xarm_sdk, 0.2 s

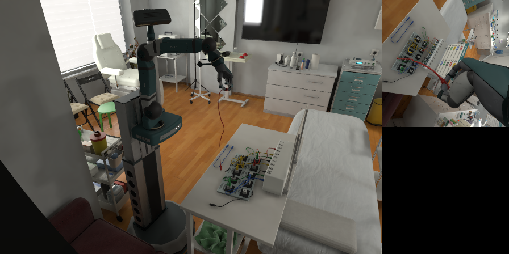R 502 83 1460, 36 -49 -79, 37 86 -36, 1, tips 18 36 106, 18 57 108, 7 45 62. Base. Camera 1026 -962 1915, -51 71 -49, 82 57 -3
arm.set_servo_cartesian([501.8, 83.3, 1459.7, -155.7, 29.4, 169.3])
arm.set_gripper_position(6)
arm.move_thumb(17.9, 35.7, 106.1)
arm.move_index(18.4, 57.5, 107.8)
arm.move_middle(6.6, 45.3, 62.3)
base.move(0.0, 0.0, 0.0)

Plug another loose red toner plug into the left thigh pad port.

arm.set_servo_cartesian([488.5, 88.6, 1455.5, -155.1, 27.7, 170.6])
arm.set_gripper_position(0)
arm.move_thumb(18.1, 41.3, 103.8)
arm.move_index(19.4, 51.5, 104.6)
arm.move_middle(6.6, 45.3, 62.2)
